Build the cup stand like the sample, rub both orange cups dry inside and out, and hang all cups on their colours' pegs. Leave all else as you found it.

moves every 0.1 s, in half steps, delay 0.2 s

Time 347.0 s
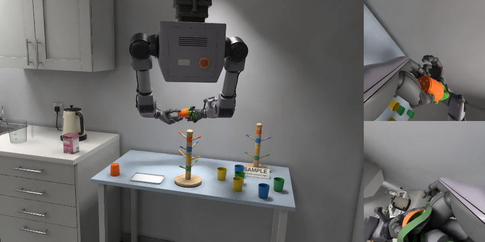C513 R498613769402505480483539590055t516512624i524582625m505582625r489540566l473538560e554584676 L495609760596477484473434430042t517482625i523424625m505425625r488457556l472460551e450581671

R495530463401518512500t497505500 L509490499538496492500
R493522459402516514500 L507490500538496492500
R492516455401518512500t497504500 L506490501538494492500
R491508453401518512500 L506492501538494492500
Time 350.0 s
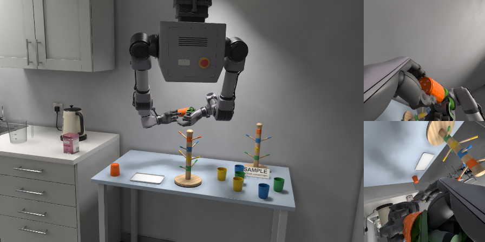C513 R497614750405499532475565429052t517510625i523577625m505577625r489540566l473538560e552586671 L496607760596480479479501402042t519486625i523428625m505429625r488457556l472460551e446577677

R507492507496490491500i500495500m500495500
R507492507498490489500i500495500m500495500
R508490509498490489500i500495500m500495500
R505490508496490491500i500495500m500495500
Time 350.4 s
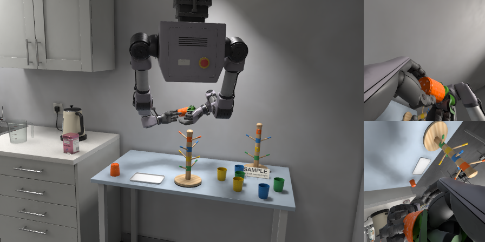C513 R498613751403506525485565425044t517512625i523570625m505571625r489540566l473538560e552584676 L496607760596480480479501402042t519485625i523427625m505428625r488457556l472460551e446577676

R505492508497492492500i500495500m500495500
R504492509497492492500i499495500m500495500
R504492509498494494500i499495500m500495500
R504490509498494494500i499494500m500495500
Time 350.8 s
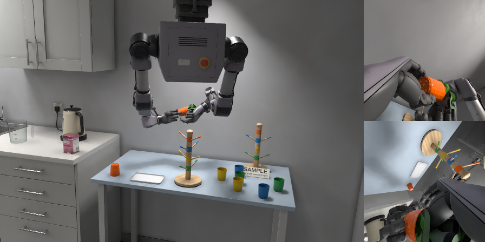C513 R499612752402512518493564424035t517514625i522564625m505564625r489540566l473538560e551581681 L496607760596480480480501402042t519484625i523426625m505427626r488457556l472460551e446577676

R503490508498494494500i499494500m500495500
R504490509498494494500i499494500m500495500
R504490509499494496500i499494500m500495500
R504492509499496496500i499494500m500495500
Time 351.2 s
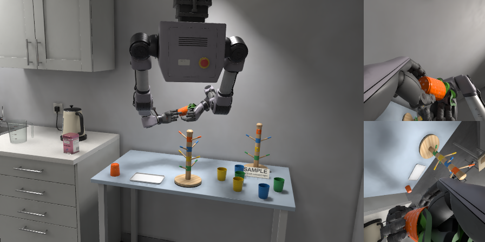C513 R500611753402515514499563422026t516517625i521558626m505558625r489540566l473538560e550580684 L496606761596480480480501402042t519483625i523425625m505426626r488457556l472460551e446577676

R503492508i499494500m500495500
R504494507i499493499m500495500
R509494503m500495500
R514494503501502502500m500495500
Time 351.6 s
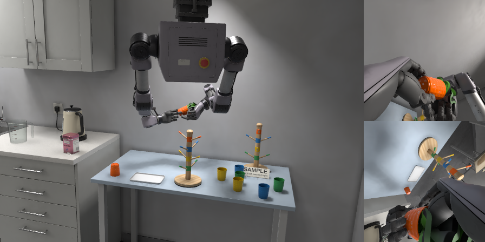C513 R501610753402517512502563422018t516518625i521551626m505552625r489540566l473538560e550579685 L496606761596480481480501402042t519482625i523424625m505426626r488457556l472460551e446577676

R519494500t500510499i500499500m500499499r500500499l500500499
R521494499502504503500t499506500i500502501m500499500l500499500
R522494497502506503500t499508500m500499500
R523496495501506504500t499507500
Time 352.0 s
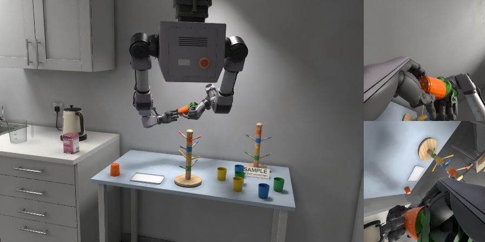C513 R504609753402516513500563423010t516523624i520548625m505548625r489540566l473538559e553580684 L496607760596480480480501402042t519482625i523424625m505426626r488457556l472460551e446577676

R523498495501506504500t499509500m500499500r500500501
R523498495501506504500t499509500m500499499
R526498495502506506500t499510499
R526498495503508508500t500508498i500495498m500494497
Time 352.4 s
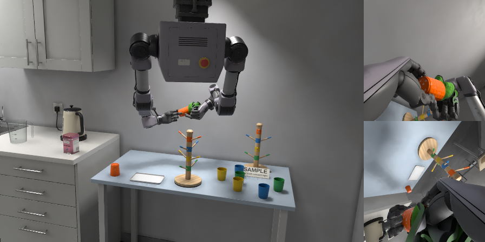C513 R508608752402513518495564423008t515528625i521552626m505550627r489540566l473537560e558582681 L496607760596481480480501402042t518482625i523425625m505426626r488457556l472460551e446577676

R526498495503510508500t500512496i499492497m500492496r500500498l500501499
R524498496503510508500t501516495i499489496m500489495r500500497l500500497
R519498497503508508500
R513498498503506505500t501513497i499491497m500491496r500500497l500500497
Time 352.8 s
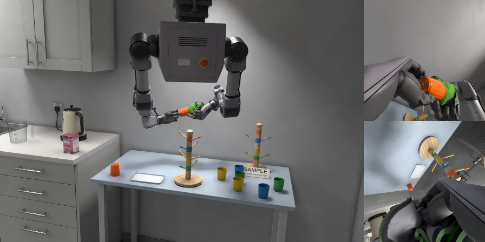C513 R512608752403508523487565425005t515531625i521552626m505551627r489540566l473537559e564584677 L496607760596481480480501402042t517482625i523425625m505425626r488457556l472460551e446577676

R506500501501504502500r500500497l500500498
Rt501511498i500494498m500494497l500500498
Rt501509498i500495498r500500497l500500498
Rr500501498l500501498
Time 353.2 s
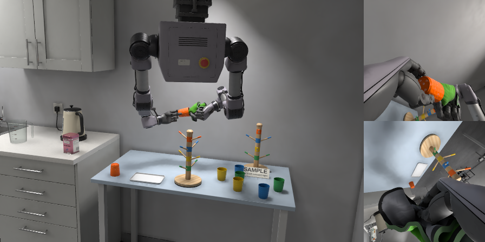C513 R515607752404505527482565426003t515531625i521549625m505549627r489540562l473537556e567584675 L496608760596481480480501402042t517482625i523425625m505426626r488457556l472460551e446577676

hold
Rr500501499l500501500
R509498496t501513497i499494498m500493496r500501499l500501499
R523496495t501514496r500501498
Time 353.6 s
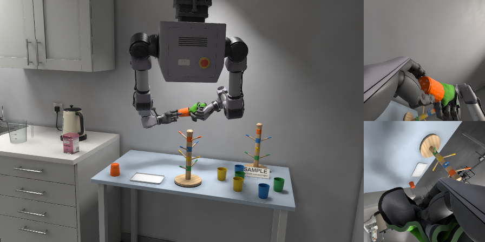C513 R515607752404505527482565426003t515531625i521549625m505549627r488541559l473538554e567584675 L496607760596481480480501402042t517482625i523425625m505426626r488457556l472460551e446577676

R537492490500498500500r500501498l500501498 Lt503467490
R543490482499496498500r500501498
R544488469498492497500i499493497
R544484457498490497500r500501499l500501499
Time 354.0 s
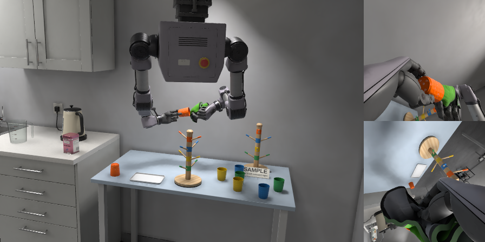C513 R520606750404505526483565426003t515532625i521549625m505549627r488542557l472539552e573584673 L496607760596481480480501402042t517482625i523425625m505426626r488457556l472460551e446577676

R542482444497486495500 Lt504467491
R538482437496484493500t501514496i499492497m500492496
R529484438496484493500t502516495i499491496m500491495
R524486446496486493500t502518494i499489496m500490494
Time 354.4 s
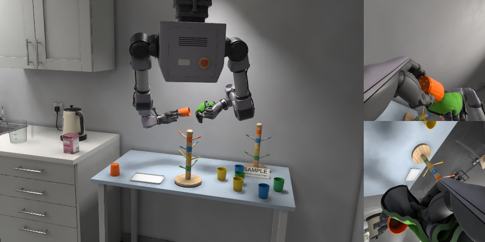C513 R529603740402509519491564424003t515532625i521550625m505550627r488543556l472540551e583584667 L496607760596481480480501402042t517483625i523425625m505426626r488457556l472460551e446577676

R518488457497488495500t502520494i499488496m500489494
R513492472499492498500t502518495i499489496r500500499
R507496486500494500500t501512497i499492497m500492496
R503498493
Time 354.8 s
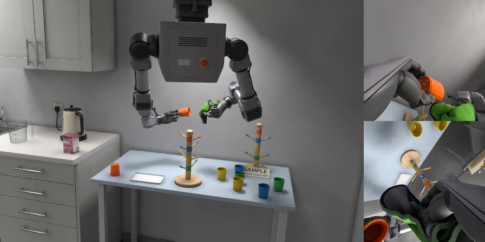C513 R534600729401514510501563422002t515533625i521550625m505550627r488543556l472540551e589583663 L496607760596481480480501402042t518483625i523425625m505426626r488457556l472460551e446577676

hold
R500500500
hold
hold
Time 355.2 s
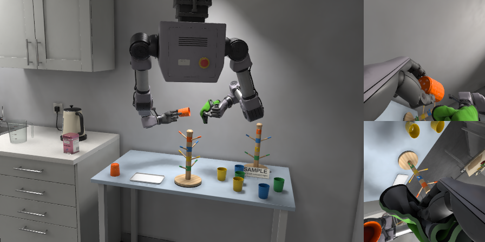C513 R534600728401514508503563422003t515532625i521550625m505550627r488543555l472540551e590583662 L496607760596481480480501402042t518483625i523425625m505426626r488457556l472460551e446577676

hold
hold
hold
hold
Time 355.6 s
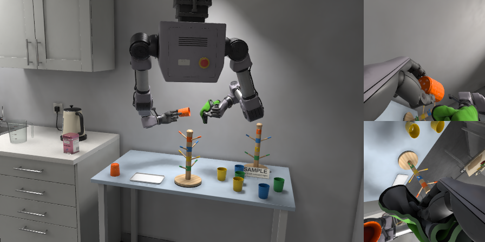C513 R534600728401514508503563422003t515532625i521550625m505550627r488543555l472540551e590583662 L496607760596481480480501402042t518483625i523425625m505426626r488457556l472460551e446577676

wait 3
R495504510501506502500
R488508522503514505500 Lm500515495
R479514537505522508500
R477518549507526510500t501514496
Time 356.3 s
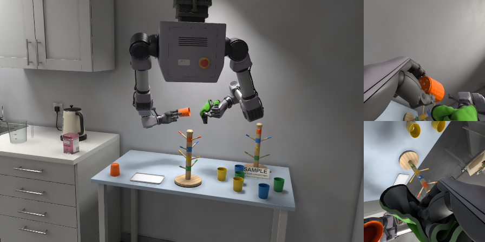C513 R533601730402512512498563423003t515532625i521550625m505550627r488543555l472540551e589583662 L496607760596481480480501402042t518483625i523425625m505426626r488457556l472460551e446577676

R472518556508530512500t502516495i499491497m500491495
R474518555509532513500t502518494i499490496m500490494
R475516542508526512500t502520494i499489496m500489494
R479512530504520509500t502522492i499488495m500489493
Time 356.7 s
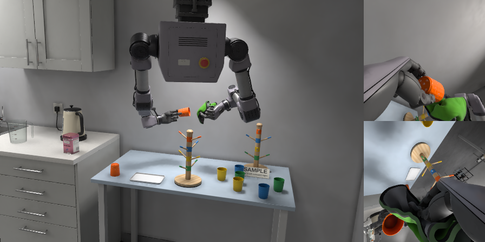C513 R528604742405503532478566428002t515532625i521549625m505549627r488543555l472540551e584585662 L496607760596481480480501402042t518483625i523425625m505426626r488457556l472460551e446577676

R479508516502514506500t503524491i499487494m500488493
R474508505502508503500t502519494i499491496m500491495
R468510499502504503500t501514496i500494498m500494497
R460512497502504503500
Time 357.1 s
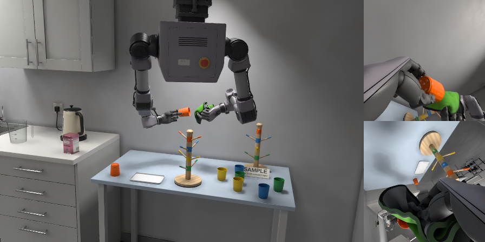C513 R523606746409497542467566433002t515531625i520548625m505548626r488543555l472540551e580586661 L496607760596481480480501402042t518483625i523425625m505426626r488457556l472460551e446577676

R461512492503508505500
R462514486503510508500
R469516482503512508500
R468516480504514509500
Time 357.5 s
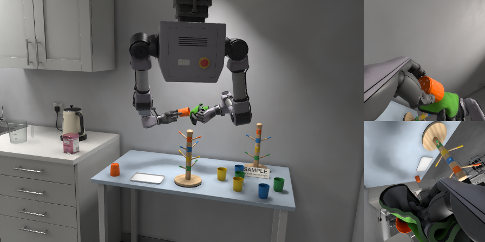C513 R516608745411493546461566436002t515531625i521549625m505548626r488543555l472540551e573589657 L496607760596481480480501402042t518483625i523425625m505426626r488457556l472460551e446577676

R468516480505514511500
R467514486505512511500
R468510495504510509500
R468508502502508506500
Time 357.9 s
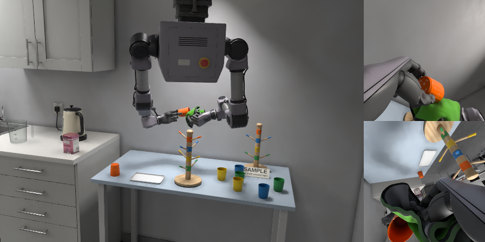C513 R509611741417485554450565442002t515531625i521549625m505548626r488543555l472540551e566591648 L496607760596481480480501402042t518483625i523425625m505426626r488457556l472460551e446577676

R469508504502504503500
R474504505501502502500
R484502505
R491502501
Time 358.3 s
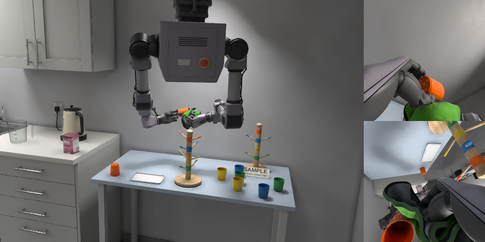C513 R503613742420481556446564445002t515531625i521548625m505548626r488543555l472540551e560591647 L496607760596481480480501402042t518483625i523425625m505426626r488457556l472460551e446577676

R496502501
hold
hold
hold
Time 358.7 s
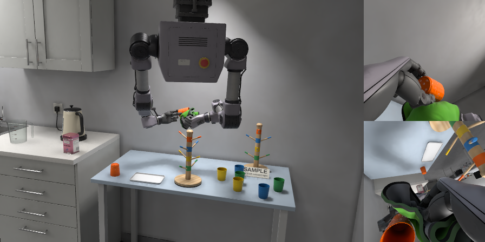C513 R502613742420481557446564445002t515531625i521548625m505548626r488543555l472540551e559591647 L496607760596481480480501402042t518483625i523425625m505426626r488457556l472460551e446577676

hold
R502498503
R502496506
R501496509
R500496512
R500496512
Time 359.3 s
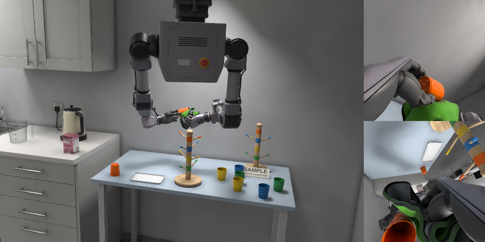C513 R502612743420481557446564445002t515531625i521548625m505548626r488543555l472540551e559591648 L496607760596481480480501402042t518483625i523425625m505426626r488457556l472460551e446577676

R502496511
R501498509
R501498509t501515496m500493497
R500500500t502517495i499492497m500492496 L500500500t500468491m500516495
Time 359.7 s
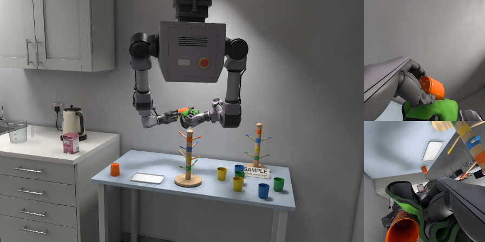C513 R502612745420481557446564445002t515531625i521548625m505548626r488543555l472540551e559591650 L496607760596481480480501402042t518482625i523425626m505426626r488457556l472460551e446577676

Rt502518495
hold
hold
hold
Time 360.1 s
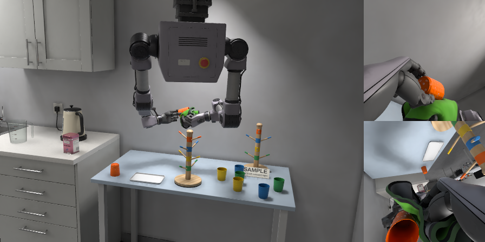C513 R502612745420481557446564445002t515531625i521548625m505548626r488543555l472540551e559591650 L496607760596481480480501402042t517482625i523425626m505425626r488457556l472460551e446577676

hold
Rt502519494i499491496m500492495
R501502502504498499500t502522492i499490495m500490494 L500500500498500501500
R501506504512496500500t502524492i499488495m500489494 L499500498497498502500
R505514511525492498500t502522492i499489495m500490494 L499502498492498503500
R506520517541488497500t501516495i499492497m500493496 L497502499483498504500
R510526527558484493500t501514496 L498500501477498505500
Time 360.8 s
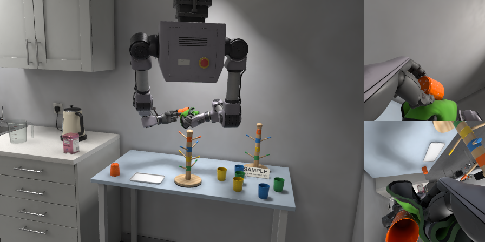C513 R502613746419478554447567448002t515532625i521549625m505548626r488543555l472540551e560591652 L496607760597481481481499402042t516482625i523425626m505425626r488457556l472460551e447579674

R510530534571482492500t501516495i499491497m500492496 L499502498473500506500
R511530543586482489500t501519494i499490496m500491495 L499502498470502505500
R510520548591484489500t501521494i499489496m500490495 L500500500467504505500
R508512552597484487500t502523492i499489495m500490494 L500500500466506506500
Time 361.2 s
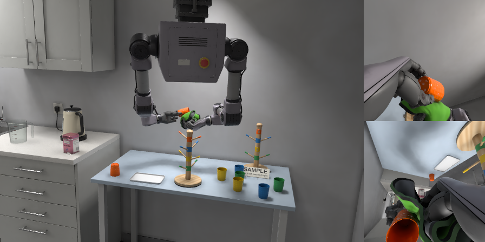C513 R504619752412461526456588483002t515532625i521549625m505548626r488543555l472540551e562588663 L496608760597482485482479404042t516482625i523425626m505425626r488457556l472460551e449582668

R507504555597484487500t502525491i499488495m500489494 L500500500467508505500
R504494554594484487500 L500502500467506505500
R503486553596484486500 L500502500467506505500
R501478549596482486500 L502502499467506505500
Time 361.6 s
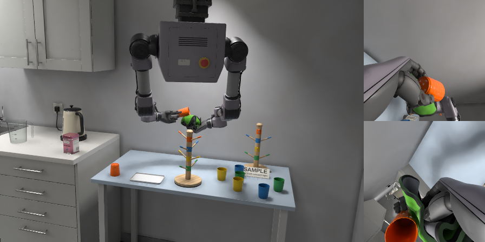C513 R506620760408461493461586532001t516533625i521550625m505548626r488543555l472540551e562582681 L496608760597482486479459411042t516482625i523425626m505425626r488457556l472460551e451583667

R499468546598482486500 L500500500464508504500
R497460540597484487500 L500500500466508506500
R495456532594484487500 L500502500467506505500
R493452522594484487500 L500502500467506505500
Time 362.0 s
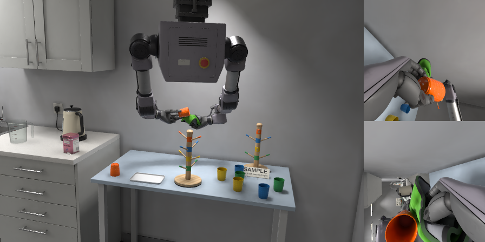C513 R506616769408487462461551577001t517533625i521550625m505548626r488543555l472540551e561572696 L496608760597481486477438425042t516483625i523426626m505426626r488457556l472460551e452582668

R491448515597482487500 L501502502466506506500
R489450502594482487500 L501500502467506505500
R490448495595482488500 L501498502467506505500
R489452483593484489500t500521492i499488495m500491494 L500498500467506505500
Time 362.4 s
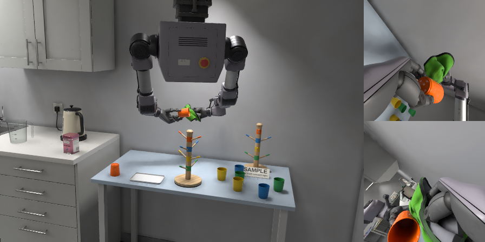C513 R505607773414524455453496588000t518533625i521550625m505547626r488543555l472540551e561571697 L496608760597480486476421444042t515483625i523426626m505426626r488457556l472460551e452580672

R487452477595482488500t499520493 L501498502466506506500
R486458468593482489500t499517495i499490496m500493496 L501498502467506505500
R488462463593482489500t499519493i499489495m500492495 L499498503467508505500
R489470454595482488500t499522492i499488495m500491494 L500498500467508505500
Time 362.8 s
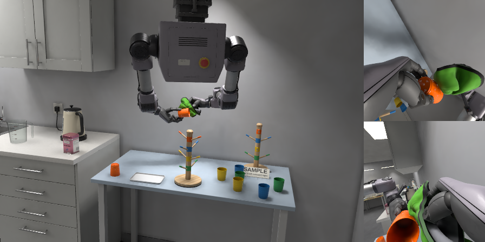C513 R503598771423557473440448561000t518533625i521550625m505547626r488543555l472540551e560577689 L496608760597480487477409465042t515483625i523426626m505426626r488457556l472460551e453577677

R491478449595482488500t500524492i499487495m500490494 L501498502466506503500
R492490448593482489500 L501498502466506503500
R492498448593482489500 L500498500467506505500
R494506447591482489500 L500496500467506505500
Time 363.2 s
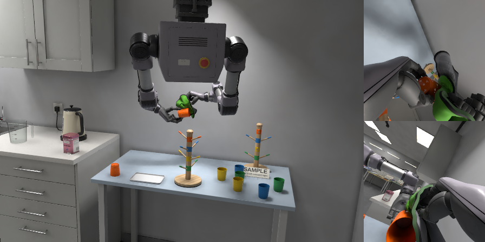C513 R501593763429570509430429509000t518534625i521551626m505547626r488543555l472540551e559583678 L496608760597480487478403489042t515483625i523426626m505426626r488457556l472460551e452572684

R497514452583484489500 L502498499469506504500
R501516461571486492500 L501498502476504504500
R505514471553490494500 L501498502482504502500
R509510480534492497500 L500498500488502500500
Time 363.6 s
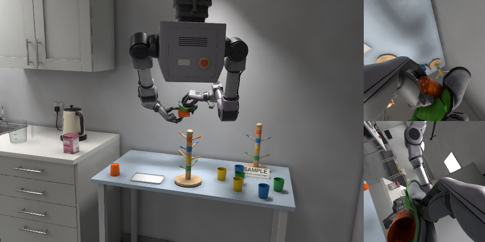C513 R500593754432559543427446459000t519534625i521551626m505547626r488543555l472540551e558588666 L496608760597480488481403512042t514483625i523426626m505426626r488457556l472460551e452566690

R509504492516496499500t498519493i499487495m500491495
R508502497t499521492i499486494m500490494 L500500500498500501500
R507500500t498516495i499489496m500493496
Rt497511497i499491497m500495497
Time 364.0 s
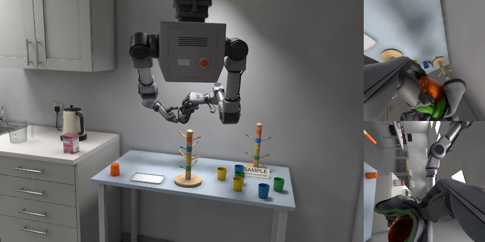C513 R502594751431550552428458445000t519534625i521551626m505547626r488543555l472540551e561589662 L496608760597480488482404519042t515483625i523426626m505426626r488457556l472460551e451564692

hold
hold
hold
hold
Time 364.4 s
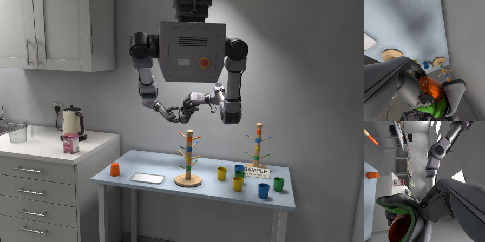C513 R503594751431550552428457445000t519534625i521551626m505547626r488543555l472540551e561589662 L496608760597480488483403520042t515483625i523426626m505426626r488457556l472460551e451564692

hold
R501498504493502500500 L500498500502500499500
R501496509482502502500 L500498500506500498500
R500492519464506504500 L500500500513498498500
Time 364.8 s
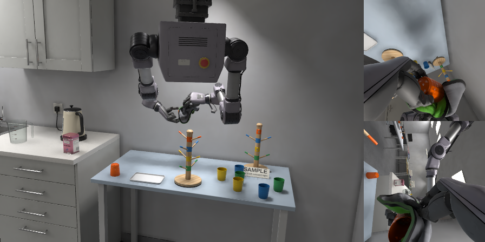C513 R503594751431550552428457446000t519534625i521551626m505547626r488543555l472540551e561589663 L496608760597480488483403519042t515483625i523426626m505426626r488457556l472460551e451564692

R501490528448510508500t498513496i499490497 L500500500519496497500
R502488539432512509500t498512496 L500500500524496496500
R504492547418514510500t498514495i499490496m500494496 L500498500528496496500
R506498553409516511500t498515495i499488496m500493496 L501498502533494495500
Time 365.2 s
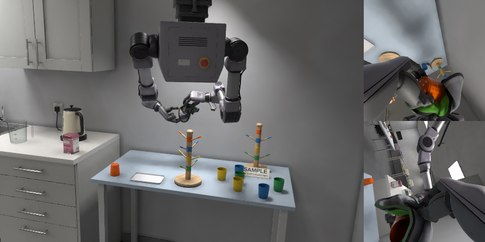C513 R503593754431561539428441464001t518534625i521552626m505547626r488543555l472540551e562586670 L496608760597480488481402509042t515483625i523426626m505426626r488457556l472460551e452568688

R508506552405518512500t499517494i499487495m500492495 L502500499534494494500
R508516549407518511500t499519493i499486495m500491495 L502498499533494493500
R510526548407518511500t500522492i499486494m500490494 L500498500534494494500
R510534541408518512500t500523491 L498498501533494495500
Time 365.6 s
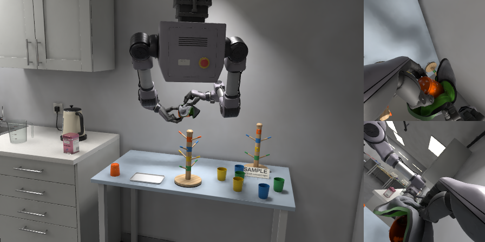C513 R504593764428570503432429517001t518533625i521550626m505547625r488543555l472540551e562581683 L496608760597481487479403485042t515483625i523426626m505426626r488457556l472460551e453574681

R513540535406518513500 L498500501533494495500
R511546528403518513500 L498500501534494494500
R511550521404518510500t500523492 L500500500533494493500
R509552511404518510500 L500500500533492493500
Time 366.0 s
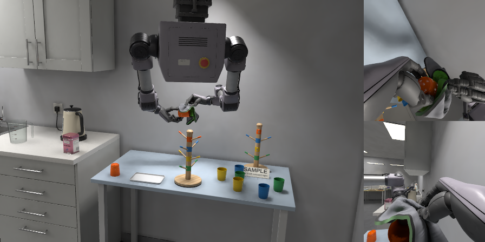C513 R506599771421553469442452566001t517533625i521551626m505547625r488543555l472540551e563575693 L496608760597481486477410462042t515483625i523426626m505426626r488457556l472460551e453578675

R510554501404518510500 L500500500533492495500
R509556492407518511500m500489494 L500500500533492495500
R506554484407518511500 L501500502533494495500
R504550473407518511500 L499500503533494495500
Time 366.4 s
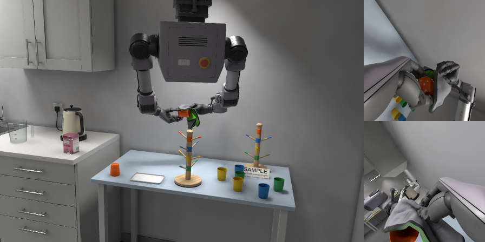C513 R508608772413518454454505589001t516533625i521551626m505548625r488543555l472540551e563571697 L496608760597481486476424440042t515483625i523426626m505426626r488457556l472460551e452581670

R503546465405516512500 L498500501533492495500
R500538457405516512500 L500502500533492495500
R497530452403518513500 L500502500533492495500
R494522447403518513500 L500502500533492495500
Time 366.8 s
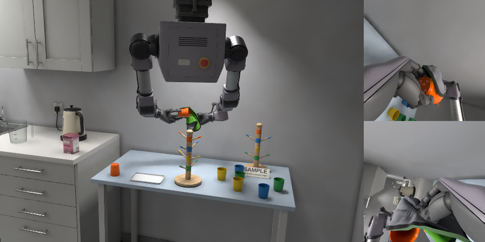C513 R509616768408482465462558572001t516533625i521551626m505548626r488543555l472540551e563576691 L496608760597481486477441423042t515483625i523426626m505426626r488457556l472460551e451582668

R493514445403518513500 L500502500534492497500
R494502447406516513500t501517495i499489496m500492496 L500502500534494497500
R492492448406516513500t501512496i499492497m500494497 L500500500533494495500
R489484450406516513500 L500502500533494495500
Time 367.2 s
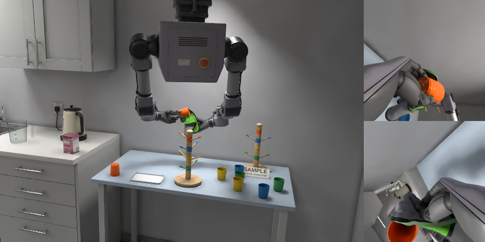C513 R508620758408461498462589524001t515533625i521550626m505548626r488543555l472540551e564585673 L496608760597482486480463410042t515483625i523426626m505426626r488457556l472460551e450582667

R489478454406516513500 L500502500533494495500
R494472461414514511500t501514496i499492497 L500500500531494496500
R498470468423512507500t502516495i499491496m500493496 L500500500527494497500
R508472471437506503500t502519494i499490496m500492495 L500500500521496499500
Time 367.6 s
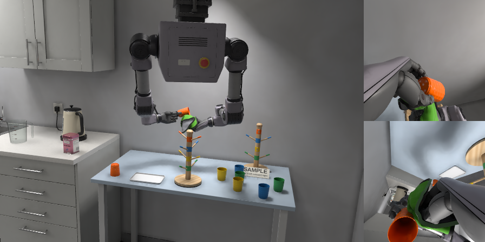C513 R506617749413465535454583470002t515532625i521549625m505548626r488543555l472540551e564590658 L496608761597482485483486403042t515483625i523426626m505426626r488457556l472460551e448581669

R517478479455500501500t502521494i499489496m500490495 L500500500514498500500
R531484485475494495500t503522492i499488495 L500500500509498499500
R540490488487490492500t503524492m500488494
R549492492493488490500t503519494i499491496m500491495
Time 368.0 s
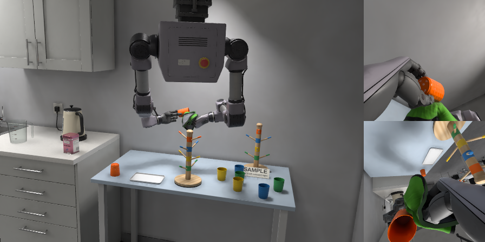C513 R509612744415482550452565441001t514532625i521549625m505548626r488543555l472540551e568590653 L496608761597483486485500401042t515483625i523426626m505426626r488457556l472460551e447580671

R556488497496486491500t502514496i500494498m500494497
R558486501498486489500
R560484504497484488500
R555486505496486491500
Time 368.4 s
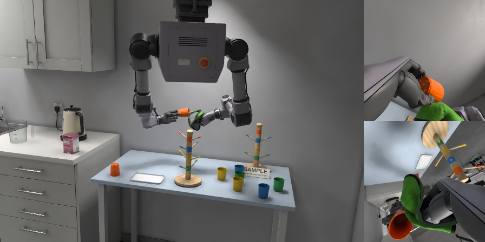C513 R519610742410490543462565434002t514531625i520548625m505548626r488543555l472540551e578588657 L496608760597482486486500401042t515483625i523426626m505426626r488457556l472460551e447580671

R548488504497488492500 L500500500501502502500
R534492501498492494500 L500500500
R520494501499496496500 L500498500500500500500
R510498501499498498500 L500500500
